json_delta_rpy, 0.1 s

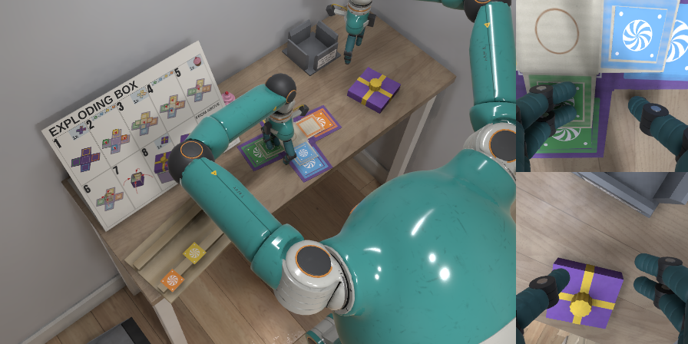R 600 -321 887, -1 -1 -100, 59 -80 0, 57, tips 0 -38 145, 12 37 146, -12 37 146. L 480 3 803, -6 2 -100, -100 6 6, 46, tips 0 32 145, 12 -31 146, -12 -31 146. Base. Camera -162 503 2021, 43 -29 -85, -56 -83 0

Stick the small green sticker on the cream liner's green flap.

{"right": {"grip": 0.46}, "left": {"position": {"x": -0.2, "y": 0.0, "z": 6.9}, "grip": 0.37}}
